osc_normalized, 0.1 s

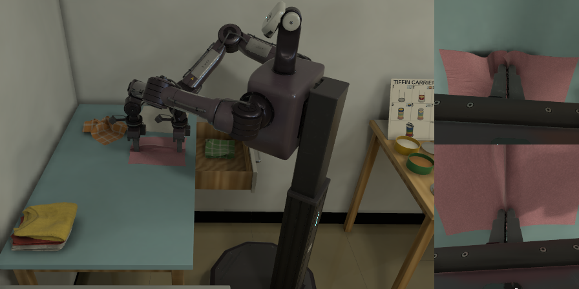R 460 31 873, 1 0 -100, 54 -84 0, 2. L 614 131 873, 0 0 -100, 54 -84 0, 2. Base. Camera -362 1160 1868, 40 -72 -57, -86 -52 4

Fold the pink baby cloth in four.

[0.003, 0.002, 0.037, 0.000, 0.000, 0.000, 1.00, 0.002, 0.000, 0.036, 0.000, 0.000, 0.000, 1.00, 0.000, 0.000, 0.000]
